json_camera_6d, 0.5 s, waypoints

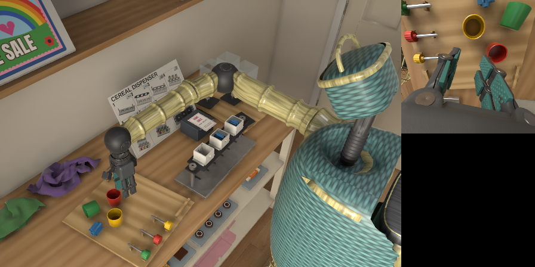R -269 194 1361, -3 75 66, -63 -52 57, 38. Base. Camera 1229, 3 -74 -67
{"arm": {"position": [-0.269, 0.194, 1.361], "rotation": [-0.773, 0.404, -0.489, -0.634, -0.523, 0.570], "gripper": 0.038}, "base": [0.000, 0.000, 0.000]}

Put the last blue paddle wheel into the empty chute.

{"arm": {"position": [-0.380, 0.293, 1.331], "rotation": [-0.429, 0.589, -0.685, -0.903, -0.306, 0.302], "gripper": 0.038}, "base": [0.000, 0.000, 0.000]}
